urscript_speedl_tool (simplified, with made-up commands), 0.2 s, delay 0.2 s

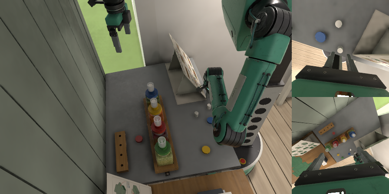R -146 449 691, 0 100 0, 23 0 97, 110. L 255 982 786, 0 100 -1, -30 0 95, 38. Base. Camera 1062, -10 75 65, 99 13 0

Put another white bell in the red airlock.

right: speedl(in_tool([0.000, 0.000, 0.000, 0.00, 0.00, 0.00]), a=5)
right: rq_move(0)
left: speedl(in_tool([0.000, 0.002, 0.077, 0.00, 0.00, 0.00]), a=5)
left: rq_move(165)
set_base([0.000, 0.000, 0.00])
